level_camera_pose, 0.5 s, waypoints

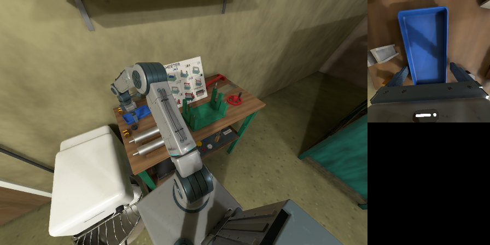R -352 614 581, 0 100 1, 65 0 -76, 110. Base. Head -38 50. Camera 635, 0 76 65, 100 0 0
R412654395500600501565500424110 B500500500 E500500

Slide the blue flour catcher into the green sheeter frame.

R412654396500600501565500424108
